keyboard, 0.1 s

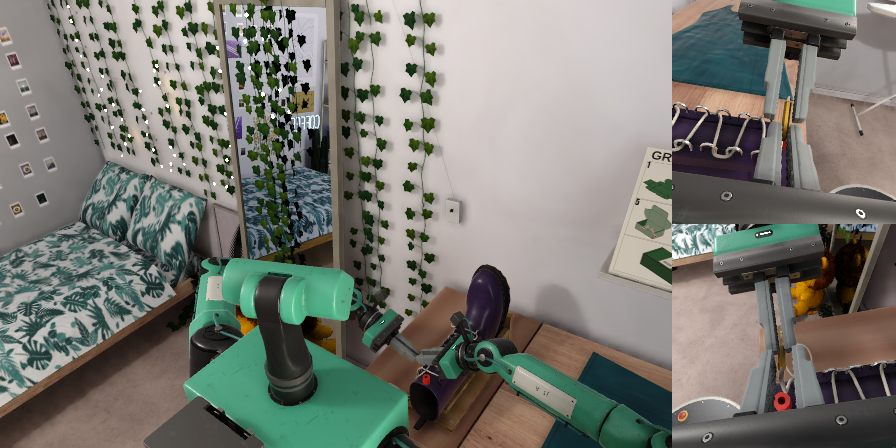R 128 942 919, -66 51 55, 64 0 77, 16. L 102 952 938, 72 35 -60, -65 1 -76, 6. Base. Camera 1903, -5 51 86, 100 10 0

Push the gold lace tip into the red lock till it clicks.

R> x16 L> x6
